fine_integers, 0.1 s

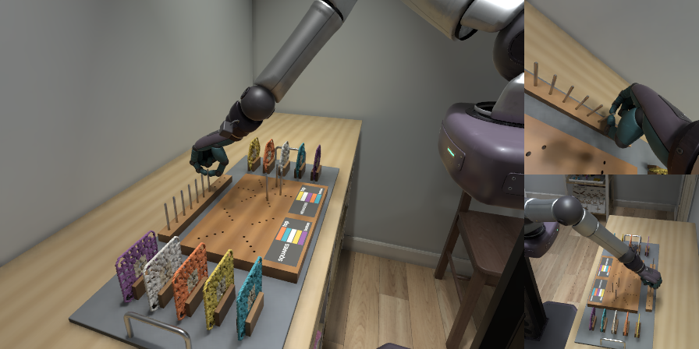R 652 -46 74, 9 0 -100, 100 0 9, 0, tips 17 36 106, 19 54 108, 7 44 74, -10 40 66, -21 39 60. Base. Camera 277 588 421, 30 -85 -43, -94 -34 0
65180,-4603,7366,21718,21767,1052,0,1730,3576,10639,1884,5357,10833,671,4359,7386,-977,4044,6597,-2146,3881,5964,0,0,0

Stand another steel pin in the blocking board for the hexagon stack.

65183,-4623,7489,21720,21768,1057,43,1833,3918,10384,1995,4979,10581,670,4359,7086,-977,4045,6313,-2046,3881,5764,-12,5,0
